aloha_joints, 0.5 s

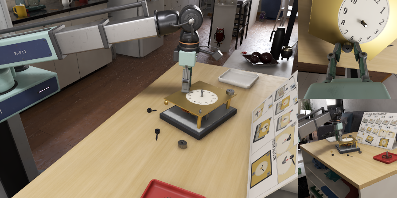R joints -23 101 141 141 0 -101 9, 721 288 99, 0 0 -100, 24 -97 0, 34. Torso joints 558. Base. Camera 996 -444 489, -44 75 -50, 87 50 -1
[-0.404, 1.759, 0.141, 0.141, 0.004, -1.755, 0.162, 0.35, 0.558, 0.000, 0.000, 0.000]

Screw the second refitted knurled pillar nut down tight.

[-0.406, 1.759, 0.141, 0.141, -0.001, -1.757, -1.216, 0.35, 0.558, 0.000, 0.000, 0.000]
